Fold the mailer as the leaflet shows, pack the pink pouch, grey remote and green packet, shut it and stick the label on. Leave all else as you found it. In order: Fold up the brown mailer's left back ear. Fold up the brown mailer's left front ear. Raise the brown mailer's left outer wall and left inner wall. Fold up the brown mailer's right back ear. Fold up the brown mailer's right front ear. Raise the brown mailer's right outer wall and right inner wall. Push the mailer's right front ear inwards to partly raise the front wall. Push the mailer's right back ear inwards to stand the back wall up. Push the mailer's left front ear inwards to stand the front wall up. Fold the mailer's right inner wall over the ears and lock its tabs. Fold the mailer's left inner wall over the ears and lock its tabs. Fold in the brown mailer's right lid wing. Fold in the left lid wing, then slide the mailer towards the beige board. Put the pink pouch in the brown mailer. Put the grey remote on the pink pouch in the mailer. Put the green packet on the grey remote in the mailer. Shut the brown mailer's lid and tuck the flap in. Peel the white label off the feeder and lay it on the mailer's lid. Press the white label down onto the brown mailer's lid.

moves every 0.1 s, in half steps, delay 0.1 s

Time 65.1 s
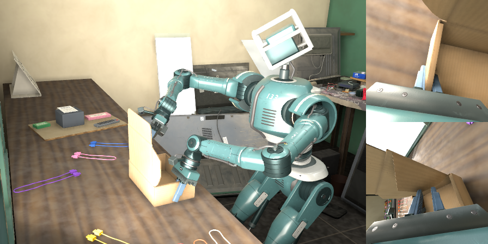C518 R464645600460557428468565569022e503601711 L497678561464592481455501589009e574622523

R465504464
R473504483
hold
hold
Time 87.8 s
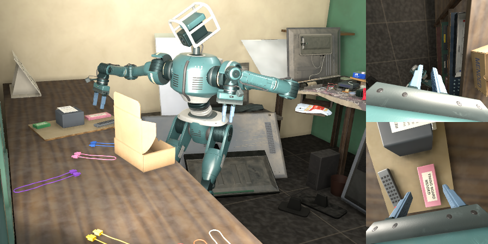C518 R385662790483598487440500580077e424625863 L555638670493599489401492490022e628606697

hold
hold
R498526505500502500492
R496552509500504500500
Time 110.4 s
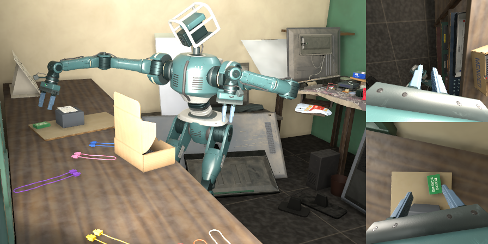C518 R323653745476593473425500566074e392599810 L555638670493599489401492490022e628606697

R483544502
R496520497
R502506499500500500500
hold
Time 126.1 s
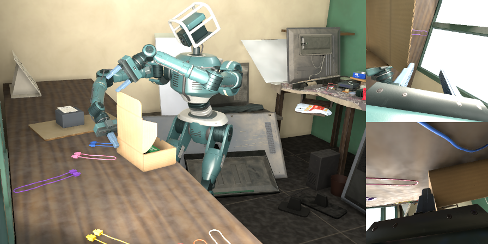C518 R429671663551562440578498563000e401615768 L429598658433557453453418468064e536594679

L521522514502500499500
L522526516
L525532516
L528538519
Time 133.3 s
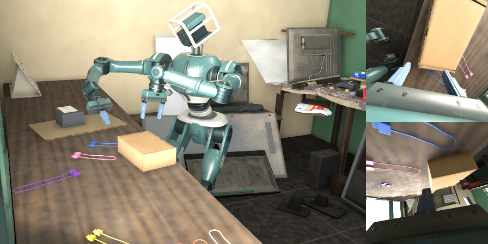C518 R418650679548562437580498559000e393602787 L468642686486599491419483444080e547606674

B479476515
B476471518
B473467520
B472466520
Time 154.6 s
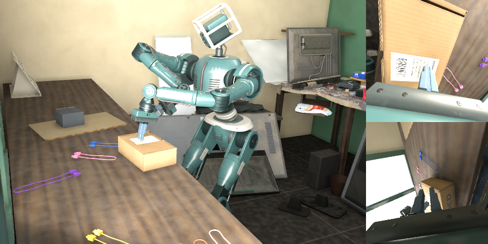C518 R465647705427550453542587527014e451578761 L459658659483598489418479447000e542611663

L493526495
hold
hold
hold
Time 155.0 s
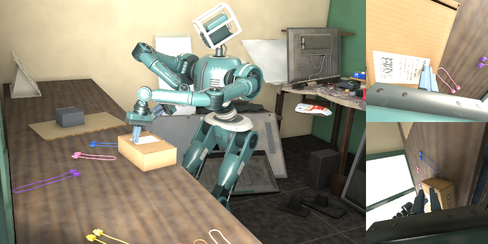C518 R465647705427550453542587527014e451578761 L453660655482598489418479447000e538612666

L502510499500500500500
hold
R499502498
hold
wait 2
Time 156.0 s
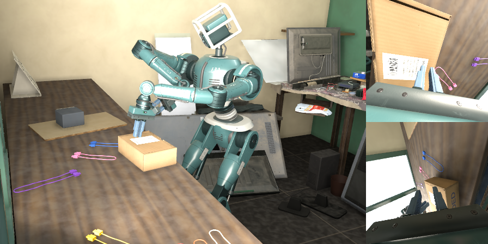C518 R464640705426550454542587526034e451575763 L457651653482598489418479447016e541609664

L594470452502500499540
L597472453
L598472454
L597474453
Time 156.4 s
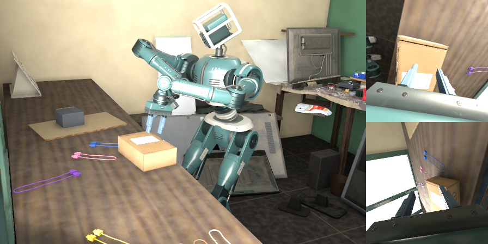C518 R464640705427550454542587527061e451574764 L477644643482598489418479447052e558606653

L596474451
L589474455499500498500
L556484473
L519494492
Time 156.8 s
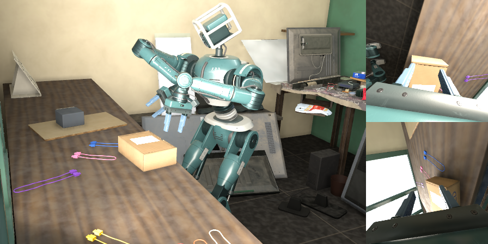C518 R464640705427550454542587527061e451574764 L496638633482598488418479448060e577605648

hold
hold
hold
hold
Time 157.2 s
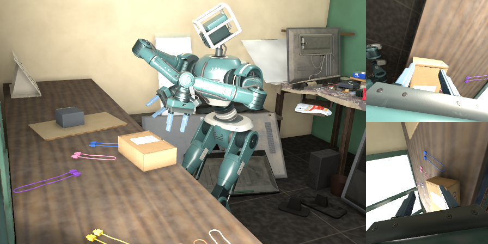C518 R464640705427550454542587527061e451574764 L497638633482598489417479448060e579605648

hold
hold
hold
hold
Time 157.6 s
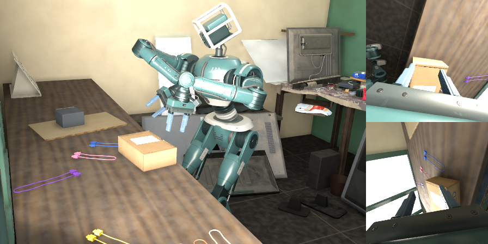C518 R464640705427550454542587527061e451574764 L497638633482598489417479448060e579605648

hold
hold
hold
hold
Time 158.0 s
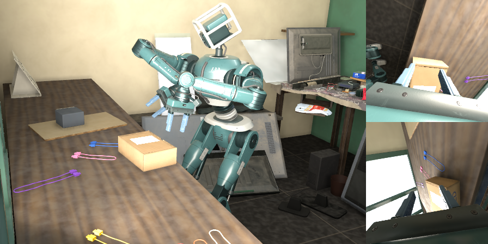C518 R464640705427550454542587527061e451574764 L497638633482598489417479448060e579605648

done
